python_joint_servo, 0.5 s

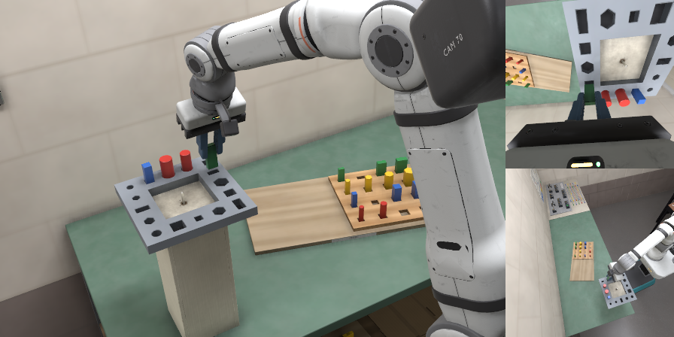R joints -11 15 99 -8 49 21, 611 87 1157, 31 -4 -95, 11 99 -1, 19. Torso joints 536. Camera -229 483 1738, 72 -41 -56, -54 -84 -7
arm.servo_j([-0.196, 0.254, 1.732, -0.133, 0.854, 0.374])
arm.gripper.move(0.019)
torso.move(0.536)

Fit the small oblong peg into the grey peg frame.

arm.servo_j([-0.189, 0.276, 1.767, -0.126, 0.796, 0.371])
arm.gripper.move(0.011)
